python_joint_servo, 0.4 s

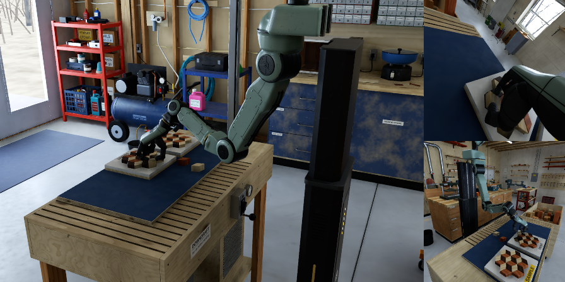R joints 23 24 88 28 -88 -48, 660 -131 64, -1 -1 -100, 86 50 -2, 13, tips 23 33 129, 23 77 131, 8 54 76, -14 52 67. Torso joints 750. Base. Camera -304 1361 827, 39 -85 -36, -91 -41 0
arm.servo_j([0.401, 0.410, 1.532, 0.490, -1.533, -0.844])
arm.gripper.move(0.013)
arm.move_thumb(0.023, 0.033, 0.129)
arm.move_index(0.023, 0.077, 0.131)
arm.move_middle(0.008, 0.054, 0.076)
arm.move_ring(-0.014, 0.052, 0.067)
torso.move(0.750)
base.move(0.000, 0.000, 0.000)

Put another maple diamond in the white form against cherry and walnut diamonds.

arm.servo_j([0.400, 0.406, 1.520, 0.490, -1.518, -0.850])
arm.gripper.move(0.000)
arm.move_thumb(0.022, 0.040, 0.126)
arm.move_index(0.024, 0.070, 0.128)
